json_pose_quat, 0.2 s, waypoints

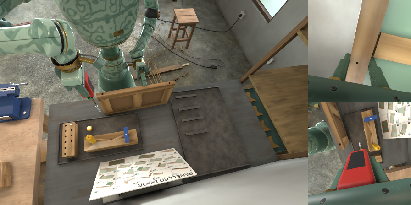R 411 -297 462, 7 4 -100, 88 -47 5, 42. L 422 -38 234, 91 -43 0, 0 0 -100, 39. Base. Camera 743 -330 961, -27 34 -90, 62 78 11
{"right": {"position": [0.411, -0.297, 0.462], "rotation": [0.003, 0.858, 0.513, 0.041], "gripper": 0.042}, "left": {"position": [0.422, -0.038, 0.234], "rotation": [0.379, -0.379, 0.599, -0.595], "gripper": 0.039}, "base": [0.000, 0.000, 0.000]}

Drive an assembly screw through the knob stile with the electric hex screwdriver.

{"right": {"position": [0.417, -0.254, 0.489], "rotation": [-0.002, 0.883, 0.469, 0.036], "gripper": 0.033}, "left": {"position": [0.422, -0.037, 0.233], "rotation": [0.377, -0.382, 0.602, -0.591], "gripper": 0.029}}
